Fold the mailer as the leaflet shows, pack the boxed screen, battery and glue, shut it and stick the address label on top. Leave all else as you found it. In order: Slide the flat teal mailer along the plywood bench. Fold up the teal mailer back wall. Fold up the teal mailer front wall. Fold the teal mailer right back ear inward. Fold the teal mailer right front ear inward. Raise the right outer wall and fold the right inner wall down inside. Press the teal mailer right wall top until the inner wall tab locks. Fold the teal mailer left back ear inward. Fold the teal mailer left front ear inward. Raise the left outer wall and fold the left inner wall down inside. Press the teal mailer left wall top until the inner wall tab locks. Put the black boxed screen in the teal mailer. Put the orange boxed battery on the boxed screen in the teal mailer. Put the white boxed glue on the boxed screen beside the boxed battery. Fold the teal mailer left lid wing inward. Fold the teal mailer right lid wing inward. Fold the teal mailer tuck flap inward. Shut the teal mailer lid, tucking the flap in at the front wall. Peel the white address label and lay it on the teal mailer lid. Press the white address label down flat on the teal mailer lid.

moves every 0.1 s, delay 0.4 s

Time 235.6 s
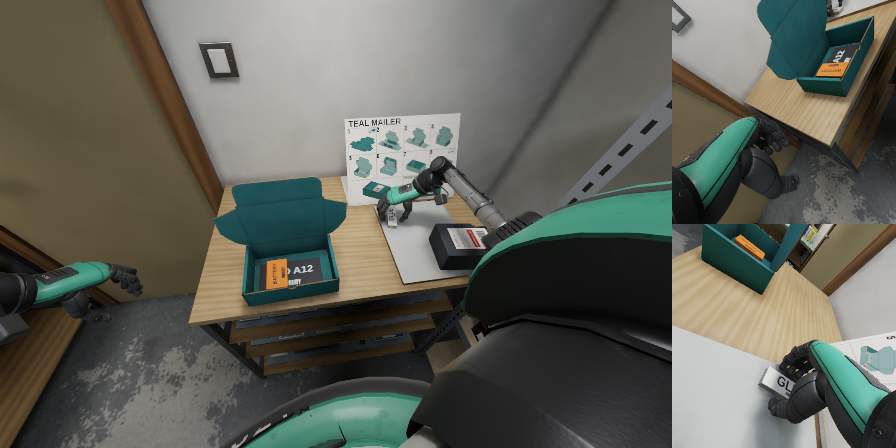C548 R551642386500600500400500510045t515516624i521577625m504576626r488578621l473579609e579576307 L395612298500600500463500407044t515483625i521424626m504424625r487423621l472421609e394577194 E471546

R500499500
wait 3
R500500500
R500503500
R500505500
R500505500
R500505500
R500500500
Rt500501500
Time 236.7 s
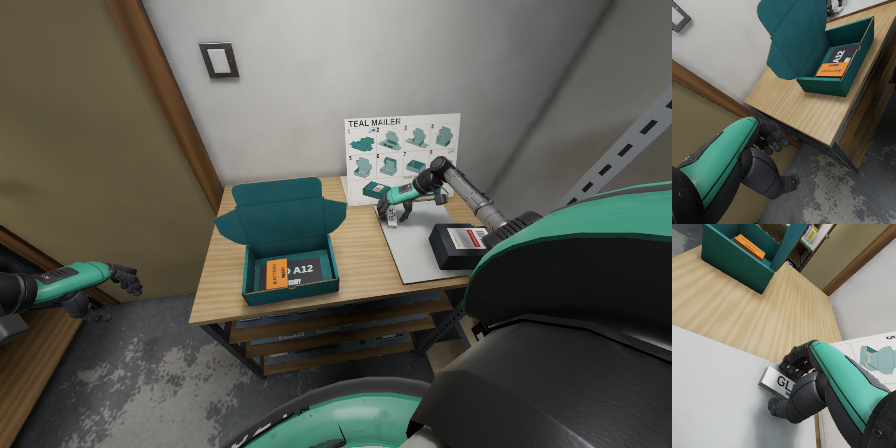C548 R551643386500600500400500510045t515516624i521577625m504576626r488578621l473579609e579576307 L395612298500600500463500407044t515483625i522424626m504424625r487423621l472421609e394577195 E471546

Rt500501500
hold
hold
hold
Ri500499500m500499500l500501500
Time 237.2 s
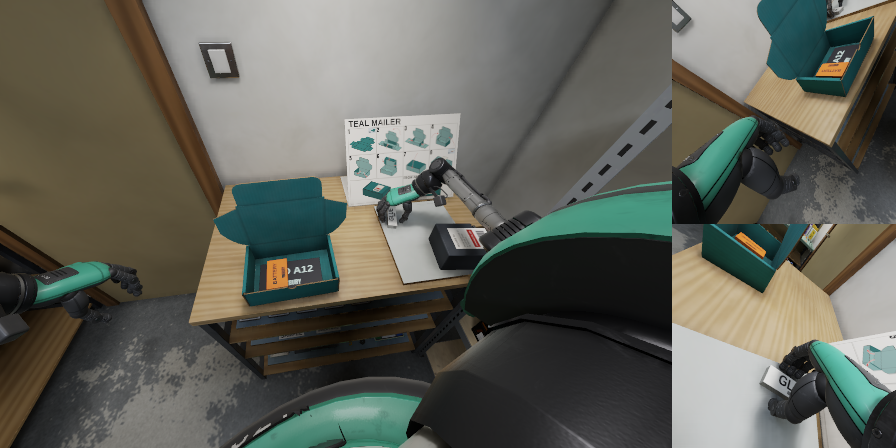C548 R551644386500600500400500509045t515516624i521577625m504576626r488578621l473579609e579577307 L395612298500600500463500407044t515483625i522424626m504424625r487423621l472421609e394577195 E471546

R500499500t500506500i500494500m500493500r500494500l500495500
R500498499t500512500i500488500m500488500r500489500l500489500
Rt500512500i500488500m500487500r500488500
Rt500511500i500488500m500489500r500488500l500489500
Rt500500499i500499500m500498499r500495500l500495500
Rt500506498i500499499m500499498r500499500l500495500
Rt500513496i500497498m500499498r500499500
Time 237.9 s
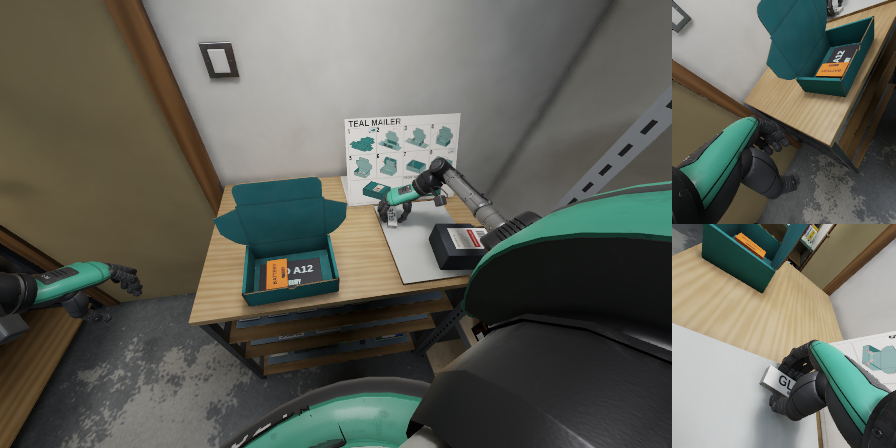C548 R551643386500600500400500510029t515524625i521569626m504568626r488570621l473572609e579577307 L395612298500600499463500407044t515483625i522424626m504424625r487423621l472421609e394577195 E471546

Rt500516496i499495498m500497499
Rt500514497
R500499500i500493498m501495498r500497499l500499500
R500497500
R500494500t499512497
